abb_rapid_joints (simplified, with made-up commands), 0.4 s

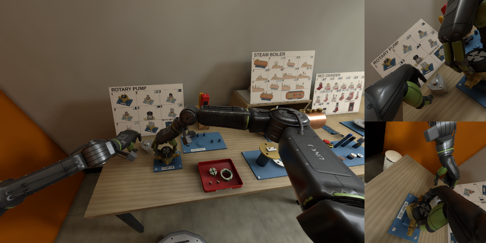R joints 86 28 -94 94 100 -50 -25, 456 17 90, 0 0 -100, 7 100 0, 57, tips 15 11 125, 24 82 126, 6 83 126, -10 40 63, -22 40 56. L joints 58 56 -73 120 25 -51 58, 515 153 88, 32 -12 -94, -88 33 -34, 23, tips 14 -20 125, 15 -74 125, 7 -44 74, -10 -40 66, -21 -39 60. Torso joints 363. Base. Head -8 40. Camera 107 -11 561, 76 -11 -65, -14 -99 0
T_ROB_R: MoveAbsJ [85.7,27.8,-94.1,94.4,100.3,-49.5,-24.8], v10, fine, tool0;
T_ROB_R: g_MoveTo 56.7;
T_ROB_R: Set_thumb [14.8,10.8,124.7];
T_ROB_R: Set_index [23.6,82.3,125.5];
T_ROB_R: Set_middle [6.4,82.6,125.7];
T_ROB_R: Set_ring [-9.8,40.3,63.3];
T_ROB_R: Set_little [-21.6,39.6,56.1];
T_ROB_L: MoveAbsJ [58.2,55.9,-72.9,120.1,24.8,-51.2,57.8], v10, fine, tool0;
T_ROB_L: g_MoveTo 23.4;
T_ROB_L: Set_thumb [14.4,-20.2,124.6];
T_ROB_L: Set_index [14.8,-73.5,125.3];
T_ROB_L: Set_middle [6.7,-43.7,73.7];
T_ROB_L: Set_ring [-9.7,-40.3,66.0];
T_ROB_L: Set_little [-21.4,-39.3,59.6];
Set_torso [362.8];
Set_base [0.0,0.0,0.0];
Set_head [-7.9,40.2];

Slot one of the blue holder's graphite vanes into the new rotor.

T_ROB_R: MoveAbsJ [90.2,28.1,-91.7,95.3,103.7,-53.6,-23.2], v150, fine, tool0;
T_ROB_R: g_MoveTo 56.5;
T_ROB_R: Set_thumb [14.6,11.1,124.7];
T_ROB_R: Set_index [23.6,82.5,125.5];
T_ROB_R: Set_middle [6.4,82.5,125.7];
T_ROB_R: Set_ring [-9.8,40.3,65.3];
T_ROB_R: Set_little [-21.6,39.6,58.0];
T_ROB_L: MoveAbsJ [58.3,55.9,-72.9,120.2,24.9,-51.2,57.7], v10, fine, tool0;
T_ROB_L: g_MoveTo 23.2;
T_ROB_L: Set_thumb [14.6,-20.1,124.6];
T_ROB_L: Set_middle [6.7,-43.6,73.8];
T_ROB_L: Set_little [-21.2,-39.2,59.2];
Set_base [0.0,-0.1,0.0];
